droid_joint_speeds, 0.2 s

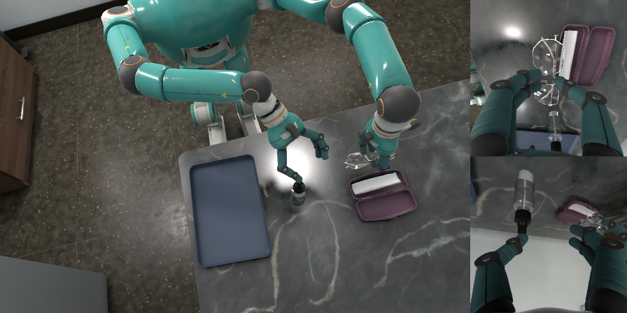R joints 144 24 -84 59 83 -59 -50, 694 184 152, 57 37 -73, -54 84 1, 66, tips 0 -42 145, 12 41 146, -12 41 146. L joints 141 59 -104 38 -67 96 9, 692 349 105, 0 1 -100, 100 2 0, 20, tips 0 18 145, 12 -19 146, -12 -18 146. Torso joints 238. Camera 980 51 893, -43 -4 -90, 21 97 -15

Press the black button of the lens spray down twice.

[-0.07, 0.00, -0.05, 0.05, -0.06, 0.07, 0.07, 0.48, 0.000, 0.000, 0.000, 0.000, 0.000, 0.000, 0.000, 0.000, 0.000, -0.01, -0.02, 0.00, -0.04, 0.00, 0.00, -0.02, 0.96, 0.000, 0.000, 0.000, 0.000, 0.000, 0.000, 0.000, 0.000, 0.000, 0.000]
